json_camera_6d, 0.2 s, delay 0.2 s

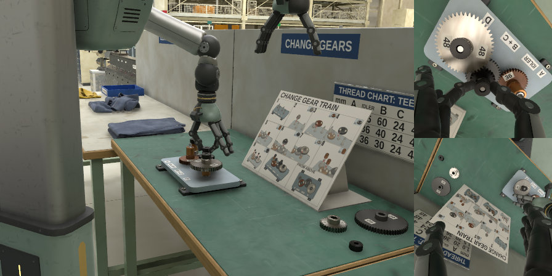R 211 -235 1043, -2 97 25, -91 -12 41, 126, tips 0 -75 145, 23 74 147, 0 74 147, -23 74 147. L -3 29 1284, -2 97 25, -86 -14 48, 21, tips 0 20 144, 23 -88 141, 0 -19 146, -23 -78 145. Base. Camera 450, 2 -97 -25
{"right": {"position": [0.211, -0.235, 1.043], "rotation": [-0.423, 0.216, -0.880, -0.906, -0.123, 0.405], "gripper": 0.126, "thumb": [0.000, -0.075, 0.145], "index": [0.023, 0.074, 0.147], "middle": [0.000, 0.074, 0.147], "ring": [-0.023, 0.074, 0.147]}, "left": {"position": [-0.003, 0.029, 1.284], "rotation": [-0.503, 0.205, -0.839, -0.864, -0.138, 0.484], "gripper": 0.021, "thumb": [0.000, 0.020, 0.144], "index": [0.023, -0.088, 0.141], "middle": [0.000, -0.019, 0.146], "ring": [-0.023, -0.078, 0.145]}, "base": [0.000, 0.000, 0.000]}

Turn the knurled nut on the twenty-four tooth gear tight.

{"right": {"position": [0.212, -0.235, 1.043], "rotation": [-0.423, 0.215, -0.880, -0.906, -0.123, 0.405], "gripper": 0.126, "thumb": [0.000, -0.075, 0.145], "index": [0.023, 0.074, 0.147], "middle": [0.000, 0.074, 0.147], "ring": [-0.023, 0.074, 0.147]}, "left": {"position": [-0.002, 0.013, 1.285], "rotation": [-0.491, 0.212, -0.845, -0.871, -0.137, 0.472], "gripper": 0.022, "thumb": [0.000, 0.021, 0.144], "index": [0.023, -0.089, 0.140], "middle": [0.000, -0.020, 0.146], "ring": [-0.023, -0.079, 0.145]}, "base": [0.000, 0.000, 0.000]}
